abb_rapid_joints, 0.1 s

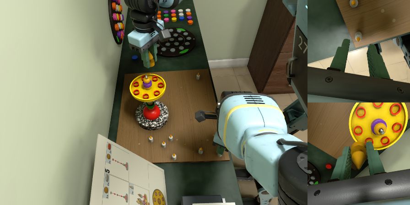R joints 114 15 -88 69 -85 96 -89, 563 -74 1079, -1 0 -100, 60 80 0, 26. L joints 120 32 -127 127 81 -59 -116, 339 142 897, 0 -1 -100, -50 -86 0, 32. Torso joints 475. Base. Camera 498 485 1535, 8 -64 -77, -100 -3 -8
T_ROB_R: MoveAbsJ [113.9,14.6,-87.9,69.1,-85.0,96.0,-88.6], vmax, fine, tool0;
T_ROB_R: g_MoveTo 25.9;
T_ROB_L: MoveAbsJ [120.4,31.9,-126.7,127.2,80.5,-59.4,-116.0], vmax, fine, tool0;
T_ROB_L: g_MoveTo 32.0;
Set_torso [474.6];
Set_base [0.0,0.0,0.0];

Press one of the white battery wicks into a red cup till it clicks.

T_ROB_R: MoveAbsJ [114.5,9.2,-87.6,61.0,-85.1,96.7,-96.7], vmax, fine, tool0;
T_ROB_R: g_MoveTo 0.0;
T_ROB_L: MoveAbsJ [120.4,31.9,-126.7,127.2,80.6,-59.4,-116.0], vmax, fine, tool0;
Set_base [-0.1,-0.2,0.0];
